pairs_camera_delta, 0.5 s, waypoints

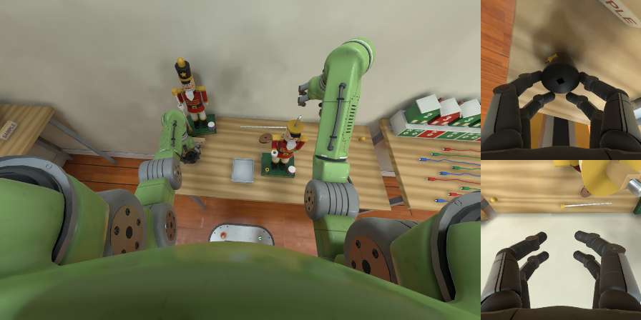R 256 -215 630, 10 -3 99, -99 -6 10, 43, tips 18 -29 147, 18 30 147, -18 29 146, -18 -29 146. L -254 -9 932, 9 61 78, 93 -34 16, 51, tips 18 32 146, 18 -34 147, -18 -17 143, -18 17 143. Base. Camera 885, 0 -43 -90

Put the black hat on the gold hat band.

R: position x=+78 y=+34 z=+78 rotation rx=-11.5 ry=-4.1 rz=-17.5 thumb thumb_x=+0 thumb_y=+0 thumb_z=+0 index index_x=+0 index_y=-1 index_z=+0 middle middle_x=+0 middle_y=+0 middle_z=+0 ring ring_x=+0 ring_y=+0 ring_z=+0 | L: position x=+36 y=-37 z=-66 rotation rx=-0.4 ry=+9.8 rz=+20.9 grip=-14 thumb thumb_x=+0 thumb_y=-5 thumb_z=-1 index index_x=+0 index_y=+6 index_z=-1 middle middle_x=+0 middle_y=-11 middle_z=+2 ring ring_x=+0 ring_y=+11 ring_z=+2 | base forward=+0 left=+0 turn_left=+0.0
